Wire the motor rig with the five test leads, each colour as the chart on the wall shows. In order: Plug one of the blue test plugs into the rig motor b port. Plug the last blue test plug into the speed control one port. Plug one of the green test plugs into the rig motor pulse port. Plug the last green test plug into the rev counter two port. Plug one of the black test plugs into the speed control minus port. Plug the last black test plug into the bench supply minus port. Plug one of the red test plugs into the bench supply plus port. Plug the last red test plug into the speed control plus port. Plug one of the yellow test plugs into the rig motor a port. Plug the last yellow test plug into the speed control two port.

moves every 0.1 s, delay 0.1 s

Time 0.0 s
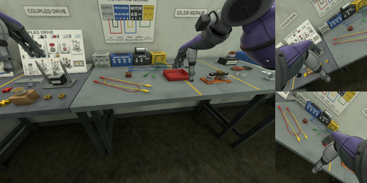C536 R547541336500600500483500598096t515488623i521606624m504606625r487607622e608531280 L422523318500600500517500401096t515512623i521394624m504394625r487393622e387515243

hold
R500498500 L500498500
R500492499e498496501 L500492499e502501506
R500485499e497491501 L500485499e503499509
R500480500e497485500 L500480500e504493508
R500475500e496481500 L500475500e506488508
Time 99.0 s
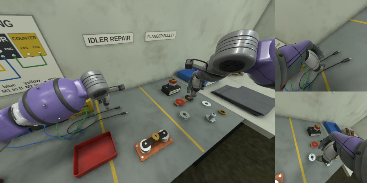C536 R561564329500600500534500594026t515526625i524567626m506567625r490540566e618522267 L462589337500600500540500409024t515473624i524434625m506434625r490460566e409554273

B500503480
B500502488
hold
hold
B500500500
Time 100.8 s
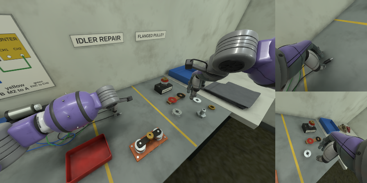C536 R561564329500600500534500594026t515526625i524567626m506567625r490540566e618522267 L469605339500600499537499407024t515473624i524434625m506434625r490460566e415562274

L500508500
L499504500
L500502500
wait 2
Lt500495500i500505500m500505500
hold
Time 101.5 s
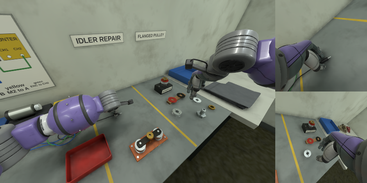C536 R561564329500600500534500594026t515526625i524567626m506567625r490540566e618522267 L470608339500600500537500407024t515473624i523434625m506434625r490460566e416563274

Li500505500m500505500
Lt500495500i500505500m500505500
Lt500495500i500505500m500505500
Lt500494500i500506500m500505500
Lt500493500i500506500m500505500
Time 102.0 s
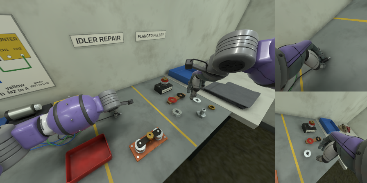C536 R561564329500600500534500594026t515526625i524567626m506567625r490540566e618522267 L470608339500600500537500407011t515469625i524442626m506443626r490460566e416563274

Lt500497500i500501500m500505500
Lt501495498i500503499m500501499
Lt501490497i499505498m500502498r500500499
Lt501485496i499507498m500503498r500500497
Lt501484495i498507497m500505497
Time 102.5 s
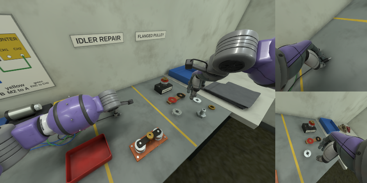C536 R561564329500600500534500594026t515526625i524567626m506567625r490540566e618522267 L470608339500600500537500407007t515467625i524444626m506445625r490460566e416563274

Lr500500497
Li498508497m499506497r500500497
L499501500r500500497
L499498500
L499491500r500499497
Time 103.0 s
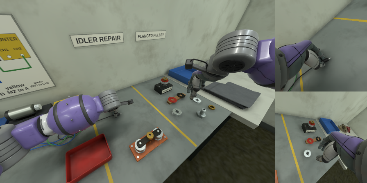C536 R561564329500600500534500594026t515526625i524567626m506567625r490540566e618522267 L470608339500600500537500407006t514466625i524444626m506445625r490460561e416563274

L500481500
L499469500
L498458499500499500500m500506498r500499498
L495452498500496500500e499475508
L493449497500494500500
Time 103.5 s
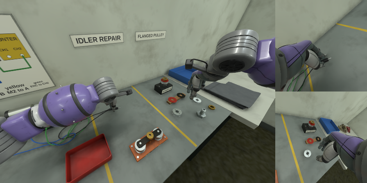C536 R561564329500600500534500594026t515526625i524567626m506567625r490540566e618522266 L469593339500600500539500408006t514466625i524444626m506445625r490458557e415558275

L489449496499491500500t502486496r500499499
L486450494499488500500e496463505
L481455492500486500500e491454501
L476461491500483500500e490456497
L475471490499482500500e492464495
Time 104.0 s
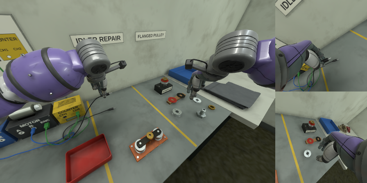C536 R561564329500600500534500594026t515526625i524567626m506567625r490540566e618521266 L461567335500600500558500418006t514466625i524444626m506445626r490457556e412540278

L476481490499482500500e492470493
L477489491500483500500e492477492
L479494492500484501500e492483492
L485498494500488501500e496487495
L493500497
